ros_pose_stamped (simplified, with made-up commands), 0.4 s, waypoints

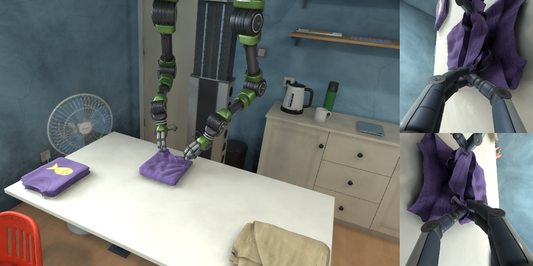R 332 -64 68, 70 47 -54, 59 7 81, 0, tips 0 -8 144, 12 4 147, -12 4 146. L 339 80 68, 70 -46 -54, -59 5 -81, 0, tips 0 9 145, 12 -3 148, -12 -3 146. Base. Camera 1471 629 798, -83 -36 -42, -42 90 7
right_pose: {position: {x: 0.3316, y: -0.0638, z: 0.0679}, orientation: {x: 0.514, y: 0.712, z: 0.449, w: 0.164}}
right_gripper: {position: 0.0000}
right_thumb: {thumb_x: 0.0000, thumb_y: -0.0083, thumb_z: 0.1441}
right_index: {index_x: 0.0115, index_y: 0.0045, index_z: 0.1473}
right_middle: {middle_x: -0.0115, middle_y: 0.0037, middle_z: 0.1461}
left_pose: {position: {x: 0.3391, y: 0.0795, z: 0.0684}, orientation: {x: -0.522, y: 0.706, z: -0.449, w: 0.167}}
left_gripper: {position: 0.0000}
left_thumb: {thumb_x: 0.0000, thumb_y: 0.0088, thumb_z: 0.1449}
left_index: {index_x: 0.0115, index_y: -0.0034, index_z: 0.1477}
left_middle: {middle_x: -0.0115, middle_y: -0.0029, middle_z: 0.1459}
base: {forward: 0.0000, left: 0.0000, turn_left: 0.000}

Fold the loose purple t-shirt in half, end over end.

right_pose: {position: {x: 0.3266, y: -0.0642, z: 0.0576}, orientation: {x: 0.500, y: 0.723, z: 0.445, w: 0.169}}
right_thumb: {thumb_x: 0.0000, thumb_y: 0.0158, thumb_z: 0.1301}
right_index: {index_x: 0.0115, index_y: -0.0182, index_z: 0.1348}
right_middle: {middle_x: -0.0115, middle_y: -0.0151, middle_z: 0.1356}
left_pose: {position: {x: 0.3347, y: 0.0798, z: 0.0582}, orientation: {x: -0.508, y: 0.717, z: -0.445, w: 0.170}}
left_thumb: {thumb_x: 0.0000, thumb_y: -0.0163, thumb_z: 0.1304}
left_index: {index_x: 0.0115, index_y: 0.0201, index_z: 0.1341}
left_middle: {middle_x: -0.0115, middle_y: 0.0150, middle_z: 0.1352}
base: {forward: 0.0008, left: 0.0002, turn_left: 0.000}
